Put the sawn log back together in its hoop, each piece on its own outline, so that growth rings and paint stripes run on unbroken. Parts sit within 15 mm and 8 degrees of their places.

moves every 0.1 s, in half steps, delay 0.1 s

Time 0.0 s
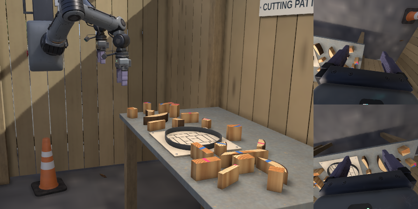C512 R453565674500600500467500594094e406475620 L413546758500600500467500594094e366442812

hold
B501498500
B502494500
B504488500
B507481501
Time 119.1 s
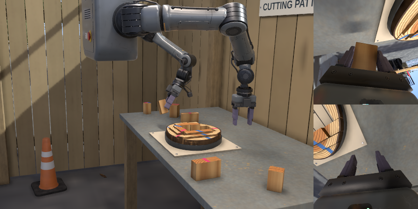C512 R593598606500600501599500511057e564487551 L503600690447578468525478406064e487498735

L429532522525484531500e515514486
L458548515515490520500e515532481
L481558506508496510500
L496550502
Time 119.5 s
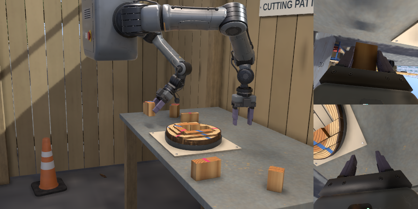C512 R593598606500600500599500511057e564487551 L490608695434570472538499408064e490504731

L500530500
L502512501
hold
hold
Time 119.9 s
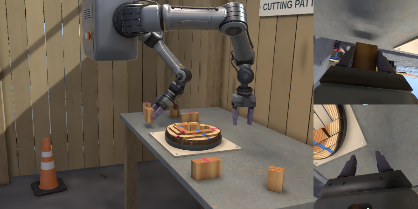C512 R593598606500600500599500511057e564487551 L490614695434570473538500407064e491507729

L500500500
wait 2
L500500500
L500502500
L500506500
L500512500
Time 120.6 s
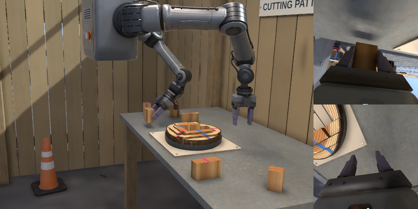C512 R593598606500600500599500511057e564487551 L490614695434570473538500407064e491507729

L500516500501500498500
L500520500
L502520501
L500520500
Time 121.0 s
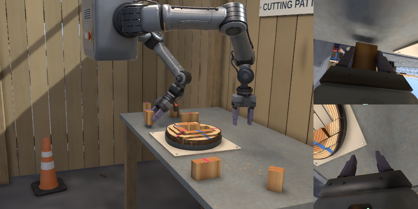C512 R593598606500600500599500511057e564487551 L490618695435571473538500407064e492510727

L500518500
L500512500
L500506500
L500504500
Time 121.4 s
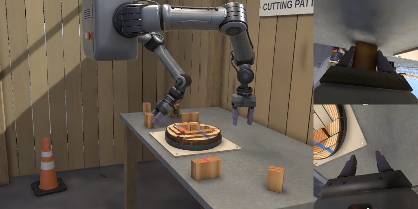C512 R593598606500600500599500511057e564487551 L490621695435571473538500407064e492512726

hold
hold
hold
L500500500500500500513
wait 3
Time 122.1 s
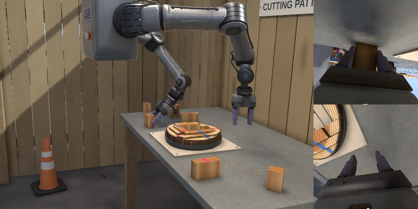C512 R593598606500600500599500511057e564487551 L490622695435571473538500407064e492512726

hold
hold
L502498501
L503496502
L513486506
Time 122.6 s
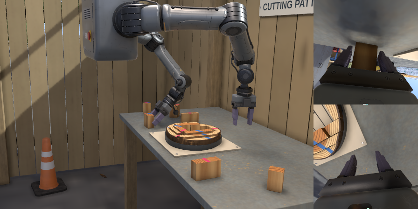C512 R593598606500600500599500511057e564487551 L490622695435571473538500407077e492512726

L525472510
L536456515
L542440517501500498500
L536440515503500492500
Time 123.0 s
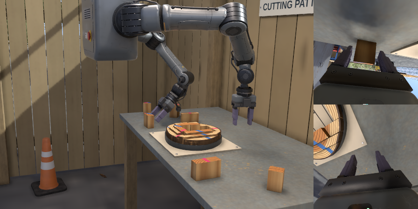C512 R593598606500600500599500511057e564487551 L496614698435571474538500407077e494506726

L524454511508500481500
L512472508512500472500
L507488505516500462500
L506496502517500458500
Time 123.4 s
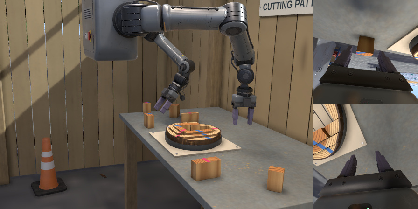C512 R593598606500600501599500511057e564487551 L501605700448583479538501407077e485496736

L507496500516500455500e441472544
L509496501518500456500
L506494502517500458500e439498533
L506494502513500463500
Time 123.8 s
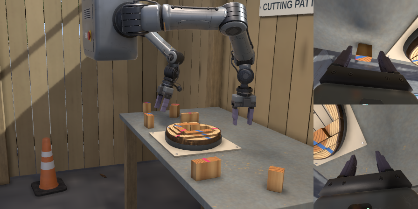C512 R593598606500600501599500511057e564487551 L503604700475596490538500407077e475492743

L505494503511500469500
L505496503510500478500
L502498501505500489500
L500500500501500496500
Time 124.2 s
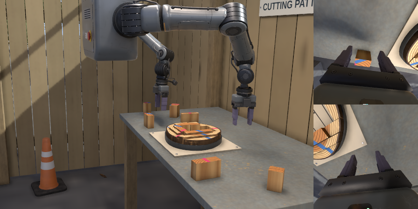C512 R593598606500600501599500511057e564487551 L504603701498600499538500407077e465492748

hold
hold
hold
hold
hold
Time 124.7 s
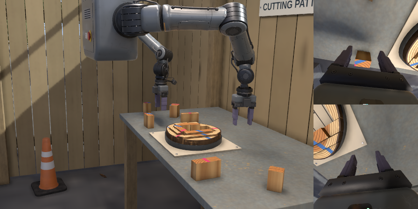C512 R593598606500600500599500511057e564487551 L504603701500600500538500407077e464492748

R496500495499502502500 L492494497500500500508
R492500487499506502500 L481486492
R478500468500516500500 L461490483
R462500445500528500500 L441498477
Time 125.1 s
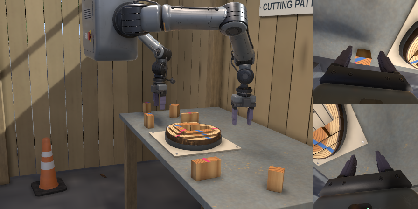C512 R592598604500600500600500507057e564487550 L501601700500600500538500407077e463492748

R444502418500540500500 L436500473
R434500402500548500500 L445500477e475516505
R430498397500554500500 L469500486e482518502
R427500394500554500500e451514380 L487500494502500501500e491516503
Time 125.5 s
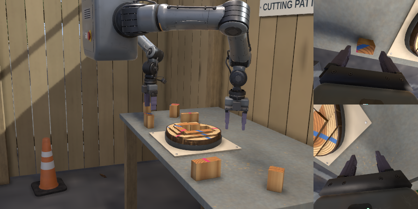C512 R579598585500600500597500475057e560487530 L488601694500600500538500407085e457494750

R427500394500554500500e440518382 L497500501
R426500392499554502500
R426502392499554502500
R426502392499554502500
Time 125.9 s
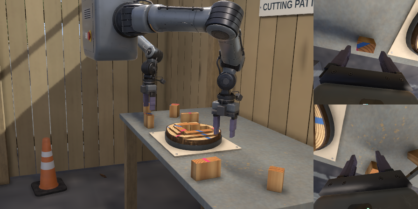C512 R561598558500600500575500434057e542490498 L488601694500600501538501407085e456496750

R427508397500552500500
R433516403500550500500
R447522422499540502500
R462522442499528502500
